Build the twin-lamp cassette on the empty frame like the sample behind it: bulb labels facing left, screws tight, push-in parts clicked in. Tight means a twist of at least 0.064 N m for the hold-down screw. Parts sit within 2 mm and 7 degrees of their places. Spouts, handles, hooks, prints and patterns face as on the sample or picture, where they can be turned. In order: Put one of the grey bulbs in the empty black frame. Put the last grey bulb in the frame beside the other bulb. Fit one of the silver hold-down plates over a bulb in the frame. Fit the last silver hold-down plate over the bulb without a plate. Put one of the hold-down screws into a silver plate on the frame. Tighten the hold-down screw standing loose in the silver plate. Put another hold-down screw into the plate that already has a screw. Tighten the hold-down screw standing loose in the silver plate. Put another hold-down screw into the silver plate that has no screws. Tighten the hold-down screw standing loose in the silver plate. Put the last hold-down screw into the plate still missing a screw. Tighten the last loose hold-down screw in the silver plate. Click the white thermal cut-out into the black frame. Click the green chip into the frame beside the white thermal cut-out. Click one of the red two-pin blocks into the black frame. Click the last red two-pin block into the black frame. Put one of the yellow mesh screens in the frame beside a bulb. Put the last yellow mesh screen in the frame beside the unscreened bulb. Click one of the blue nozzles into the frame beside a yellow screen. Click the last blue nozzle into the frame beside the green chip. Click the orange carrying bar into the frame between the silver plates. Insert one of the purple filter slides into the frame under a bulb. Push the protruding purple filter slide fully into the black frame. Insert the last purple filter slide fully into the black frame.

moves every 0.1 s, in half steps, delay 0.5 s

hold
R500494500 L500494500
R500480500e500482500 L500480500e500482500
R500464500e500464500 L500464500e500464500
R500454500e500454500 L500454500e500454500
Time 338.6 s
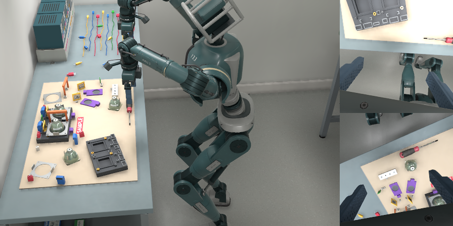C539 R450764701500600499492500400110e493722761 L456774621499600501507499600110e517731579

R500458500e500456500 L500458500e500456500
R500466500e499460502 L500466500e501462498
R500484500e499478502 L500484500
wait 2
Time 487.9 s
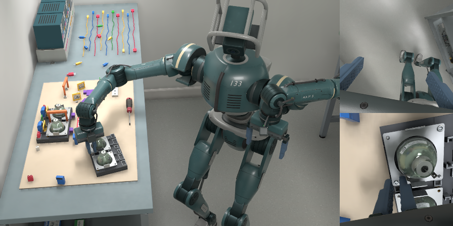C539 R413832599500600500576500565013e436783669 L575763525499600500420499559110e643720554

R500500500500384500500
R500500500500384500500
R500500500500384500500
R500500500498384499500
R500500500498384499500
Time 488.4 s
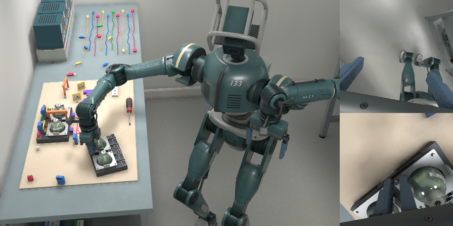C539 R413832599500600500483500599013e436781669 L575763525499600500420499559110e643720554

R500500500500384500500
R500500500500384500500
R500500500500384500500
R500500500500384500500
R500500500500384500500
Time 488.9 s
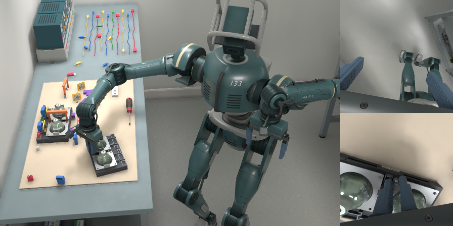C539 R413832599500600500411500546013e436780670 L575763525499600500420499559110e643720554

R500498500500384500500
R500498500500384500500
R500500500500384500500e498486504
R500502500500386500500
R500500500500384500500
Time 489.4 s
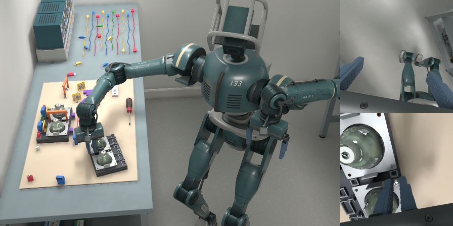C539 R413832599500600500415500447013e436780670 L575763525499600500420499559110e643720554

R500500500501384498500
R500500500501384498500
R500500500500392500500
R500500500500430500500
R500500500500472500500
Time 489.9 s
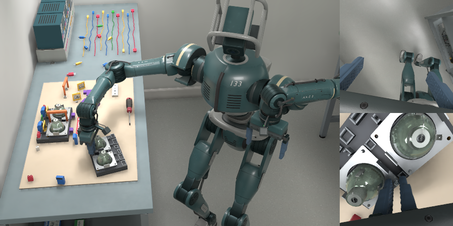C539 R413832599499600500512500401013e435777670 L575763525499600500420499559110e643720554

R500500500
hold
hold
hold
R500500500500500500487
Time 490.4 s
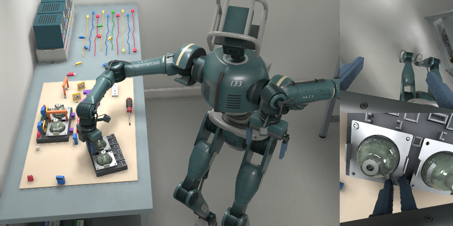C539 R413832599500600500574500433013e435777670 L575763525499600500420499559110e643720554

hold
R500500500500508500500
R500500500500548500500
R500500500500588500500
R500500500500610500500
R500500500500614500500
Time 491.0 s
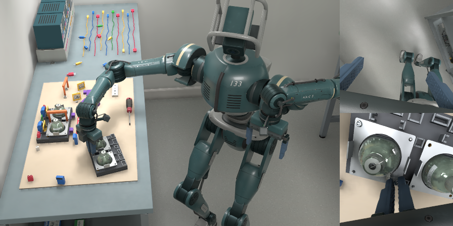C539 R413832599500600500575500434007e435777670 L575763525499600500420499559110e643720554

R500500500500616500500
R500500500500616500500
R500500500500616500500
R500500500500616500500
R500500500500616500500
